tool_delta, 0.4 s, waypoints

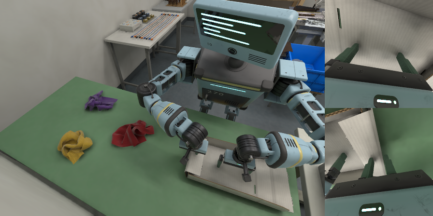R 108 673 340, 8 98 20, -94 1 33, 30. L 289 732 275, 1 100 0, -94 1 33, 110. Base. Camera 751, -4 73 68, 100 5 0

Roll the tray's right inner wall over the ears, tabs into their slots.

R498501502500500501500 L500500504 B500500500
